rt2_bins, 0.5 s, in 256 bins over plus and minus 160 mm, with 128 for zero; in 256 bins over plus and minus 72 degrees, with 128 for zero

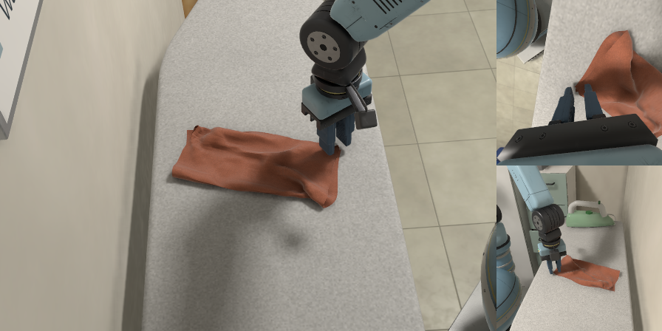R 256 -492 904, -1 1 -100, 94 -34 -1, 22. Camera 857 -122 1704, -46 -43 -77, -62 78 -7

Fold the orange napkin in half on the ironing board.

0 132 119 154 128 128 128 102
